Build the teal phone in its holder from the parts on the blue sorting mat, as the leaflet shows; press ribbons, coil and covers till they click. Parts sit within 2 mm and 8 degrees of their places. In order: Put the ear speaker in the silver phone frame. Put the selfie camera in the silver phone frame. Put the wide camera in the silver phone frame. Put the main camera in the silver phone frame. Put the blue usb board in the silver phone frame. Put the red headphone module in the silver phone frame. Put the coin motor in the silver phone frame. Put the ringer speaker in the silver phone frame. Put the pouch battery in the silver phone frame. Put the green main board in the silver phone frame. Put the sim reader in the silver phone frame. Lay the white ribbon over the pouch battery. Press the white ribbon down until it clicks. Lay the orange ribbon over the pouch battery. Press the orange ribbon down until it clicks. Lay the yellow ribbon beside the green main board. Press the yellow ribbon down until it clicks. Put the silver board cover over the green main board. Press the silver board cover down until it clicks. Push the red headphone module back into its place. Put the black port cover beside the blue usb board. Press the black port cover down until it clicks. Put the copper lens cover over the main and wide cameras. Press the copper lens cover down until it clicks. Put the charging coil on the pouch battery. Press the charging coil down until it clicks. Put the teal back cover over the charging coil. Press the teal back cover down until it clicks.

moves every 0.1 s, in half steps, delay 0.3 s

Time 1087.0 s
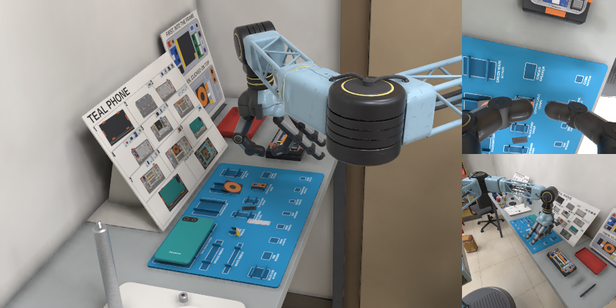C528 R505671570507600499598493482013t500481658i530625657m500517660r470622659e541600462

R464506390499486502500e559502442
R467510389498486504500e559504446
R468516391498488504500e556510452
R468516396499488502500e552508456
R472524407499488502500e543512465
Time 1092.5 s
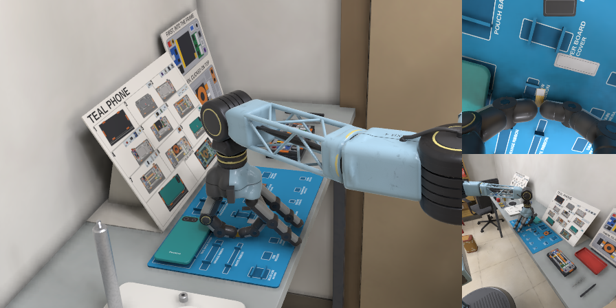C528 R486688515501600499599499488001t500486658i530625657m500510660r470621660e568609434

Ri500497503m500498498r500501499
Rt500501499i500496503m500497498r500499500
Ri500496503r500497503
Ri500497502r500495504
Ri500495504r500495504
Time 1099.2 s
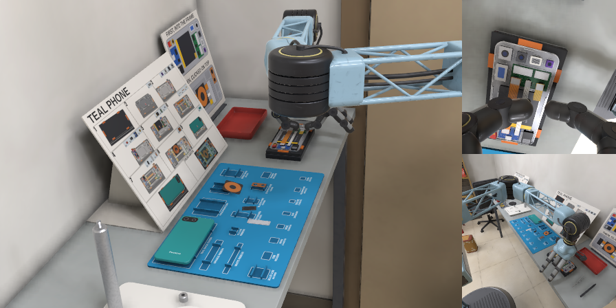C528 R531678621499600492599499485012t500481658i530625657m500517660r470625657e520600511

R509506504
R504508502
R502514501e501518498
R500516500e499518497
R501514498
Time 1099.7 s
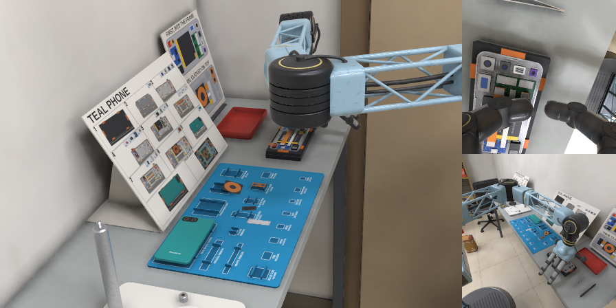C528 R536680623509600497598491485012t500481658i530625657m500517660r470625657e520605509

hold
R503508499
hold
Rt500498503
R503502499
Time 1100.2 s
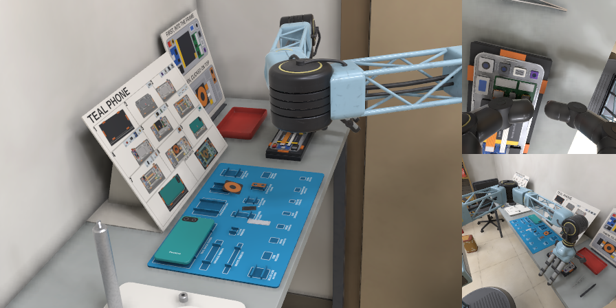C528 R535682623508600497598491485011t500482656i530625657m500517660r470625657e520607509

R503496499t500498504
R501490498
R496486498500500500500
R487484496497500507500t500499500
R474484490492500516500t500501499e499468511
R472486489492500516500t500501498
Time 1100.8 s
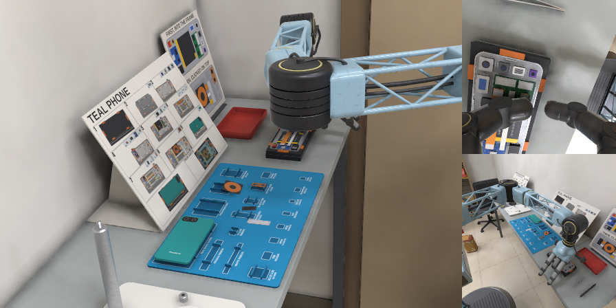C528 R536680623509600497598491485013t500480659i530625657m500517660r470625657e520606509

R484492492496500509500
R495496497498500504500
hold
hold
hold
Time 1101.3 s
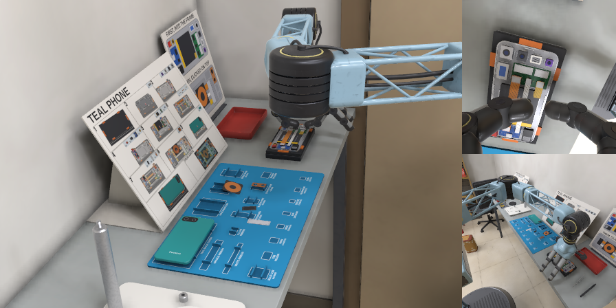C528 R531677621500600493599499485012t500481658i530625657m500517660r470625657e520600510

hold
R500502500
hold
hold
hold
R496490489t500498500m500502500
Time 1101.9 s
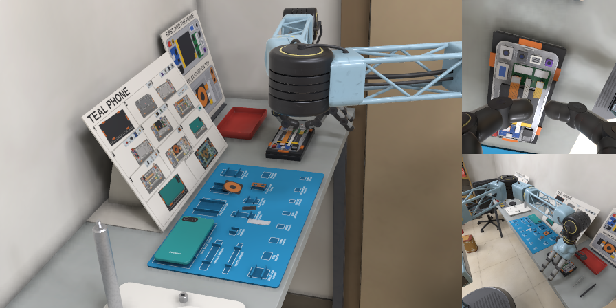C528 R531677621499600493599500485012t500481658i530625657m500517660r470625657e520600510

R492482474500502500500t500495500m500505500
R483476448t500491500m500508500e513488444
R475478426502504501500t500489501m500511500e523494420
R468482409503504499500t500488500m500512500e530496399
R466488400503506499500t500489502m500511501e538498394
R465488397t500492501e544496395
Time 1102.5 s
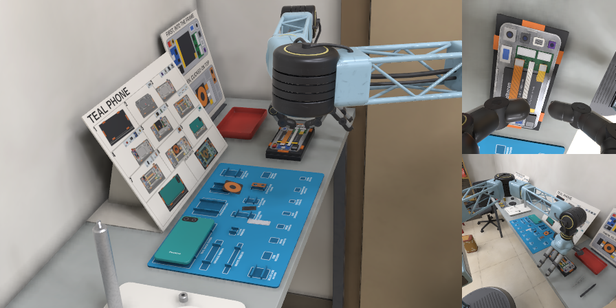C528 R528674614499600493599500484024t500475658i530625657m500523660r470625657e521598505

R466496395500504500500e548502399
R463496396502504501500t500498500m500501500e551502402
R462494398502506501500e554498406
R464500399e558502412
R465504397500504500500e560508416
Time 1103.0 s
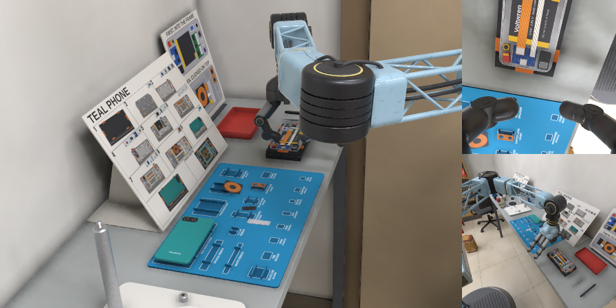C528 R520671589499600495598500479048t500463659i530625657m500535661r470625657e531598479

R463500396502504501500e563506419
R465502397502506501500e563504424
R465510397e562508430
R464510399500504500500e562510436
R464510399500504500500e561512443
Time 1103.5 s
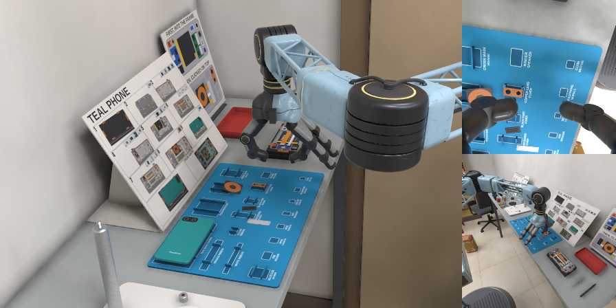C528 R511671563499600498597500475048t500463659i530625657m500535661r470625657e546599456

R464514399502506501500e559514446
R468522405e554516453
R472526416500504500500e547514463
R479534441e531518477
R486532464
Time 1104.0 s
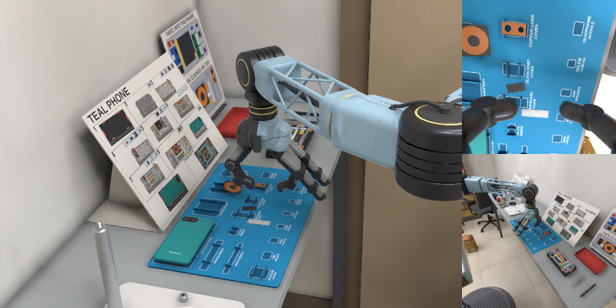C528 R502674537500600500595500470048t500463659i530625657m500535661r470625657e561602440

R493514486500500500500
hold
hold
hold
R502500501
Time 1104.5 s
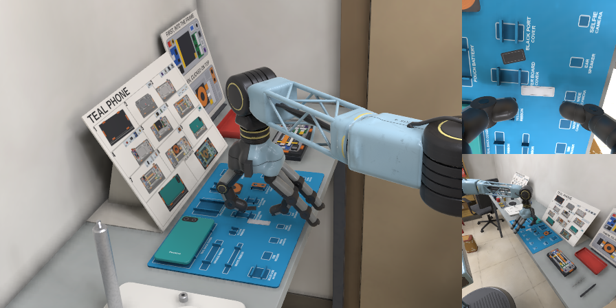C528 R498680526500600500595500469048t500463659i530625657m500535661r470625657e569606434

hold
R500502500
R499516502498498499500
R499532502
R499536502498498499500e492518503
R500528500e495520502
